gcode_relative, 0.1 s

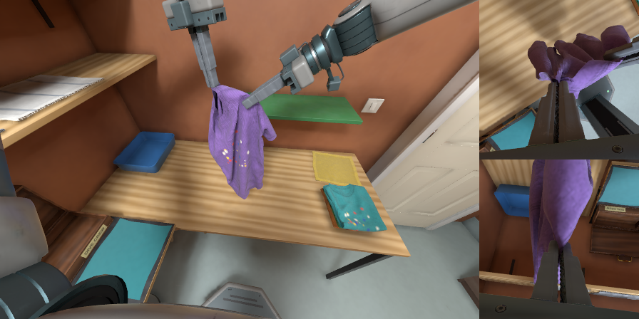R 558 53 568, 4 77 -64, -100 5 0, 4. L 572 155 612, 0 -16 -99, -37 -92 15, 2. Base. Head 9 46. Camera 136 13 777, 69 10 -72, 15 -99 0

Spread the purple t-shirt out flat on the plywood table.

T1 G91 G1 X0.2 Y-0.3 Z0.6 A-0.4 B0.3 C0.2 S5.3
T2 G91 G1 X-0.1 Y-0.1 Z-0.9 A0.0 B0.0 C0.0 S0.0
